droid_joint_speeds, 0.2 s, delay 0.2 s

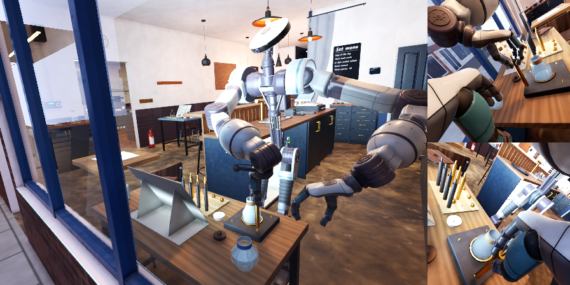R joints 82 -13 -96 50 97 -112 -147, 569 218 900, -4 -3 -100, -82 -57 5, 6, tips 22 44 152, 34 70 155, 9 71 154. L joints 31 74 -43 94 128 -44 -78, 569 432 892, 13 -23 -96, -47 84 -26, 68, tips 21 -14 153, 34 -102 155, 9 -102 154. Torso joints 554. Base. Camera 1310 658 1338, -73 -65 -22, -65 76 -6

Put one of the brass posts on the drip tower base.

[-0.03, 0.02, -0.01, 0.03, -0.02, 0.02, 0.01, 1.00, 0.000, 0.000, 0.000, 0.000, 0.000, 0.000, 0.000, 0.000, 0.000, 0.00, 0.00, 0.00, 0.00, 0.01, 0.00, -0.01, 0.43, 0.000, 0.000, 0.000, 0.000, 0.000, 0.000, 0.000, 0.000, 0.000, 0.000, 0.000, 0.000, 0.00]
